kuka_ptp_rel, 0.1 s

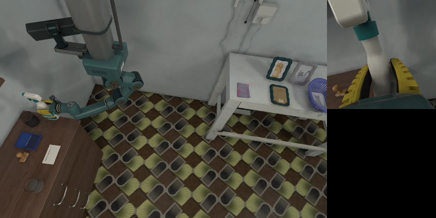R joints -32 -53 85 55 -75 -31 -102, 474 138 201, 98 2 -18, 2 -100 0, 48. Torso joints 348. Base. Camera -375 636 1294, 6 -49 -87, -99 -16 3

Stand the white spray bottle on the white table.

PTP_REL {A1 -1.56, A2 -3.22, A3 0.69, A4 2.95, A5 -0.06, A6 -1.60, A7 0.10}
GRIP(38.4)
